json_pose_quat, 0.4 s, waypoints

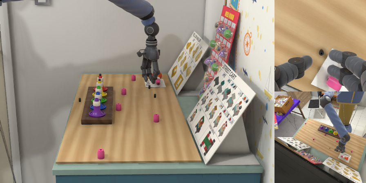R 956 16 66, 0 0 -100, -21 98 0, 28, tips 0 -26 177, 15 25 178, -15 24 178. Base. Camera 316 -2031 695, 25 92 -31, 96 -26 1
{"arm": {"position": [0.956, 0.016, 0.066], "rotation": [0.002, -0.105, 0.994, -0.001], "gripper": 0.028, "thumb": [0.000, -0.026, 0.177], "index": [0.015, 0.025, 0.178], "middle": [-0.015, 0.024, 0.178]}, "base": [0.000, 0.000, 0.000]}

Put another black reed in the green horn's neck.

{"arm": {"position": [0.957, 0.018, 0.045], "rotation": [0.003, -0.105, 0.994, -0.001], "gripper": 0.015, "thumb": [0.000, -0.019, 0.177], "index": [0.015, 0.017, 0.178], "middle": [-0.015, 0.018, 0.178]}}
